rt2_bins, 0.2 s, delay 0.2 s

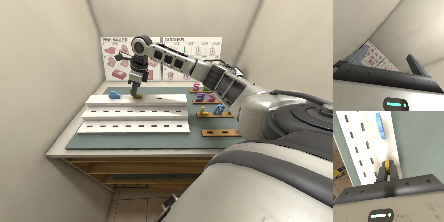R 550 -202 131, 21 27 -94, 79 -61 0, 9. L 458 84 763, 83 -54 -14, -38 -74 56, 110. Base. Head -38 44. Camera 105 -51 435, 57 -44 -69, -62 -79 0

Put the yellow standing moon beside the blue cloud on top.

0 128 128 128 128 128 128 254 128 128 128 128 128 128 0 128 128 128 128 128
